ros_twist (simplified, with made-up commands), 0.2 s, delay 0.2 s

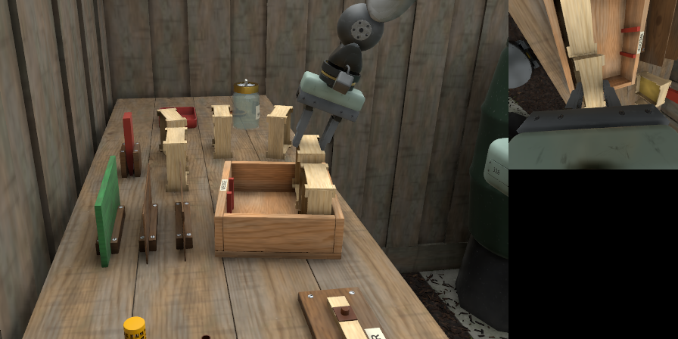R 539 -21 138, 32 -11 -94, 93 -16 33, 36. Camera 779 827 437, -15 -92 -37, -99 16 1

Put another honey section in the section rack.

twist: {linear: {x: -0.011, y: 0.000, z: -0.013}, angular: {x: 0.00, y: 0.00, z: 0.00}}
gripper: {position: 0.030}
